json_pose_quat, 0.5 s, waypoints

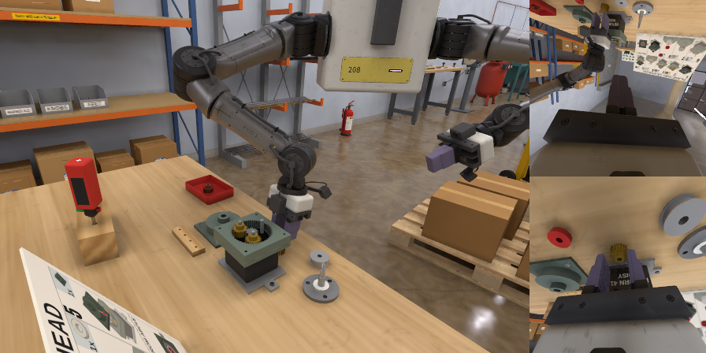R 451 -277 51, 11 -13 -99, 77 64 0, 30. L 442 38 230, 23 -88 -43, 97 25 0, 0. Base. Camera 1073 -327 467, -91 0 -41, -1 100 2
{"right": {"position": [0.451, -0.277, 0.051], "rotation": [0.078, 0.425, 0.901, -0.036], "gripper": 0.030}, "left": {"position": [0.442, 0.038, 0.230], "rotation": [0.424, 0.517, 0.668, -0.327], "gripper": 0.000}, "base": [0.000, 0.000, 0.000]}

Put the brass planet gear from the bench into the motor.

{"right": {"position": [0.453, -0.278, 0.032]}}
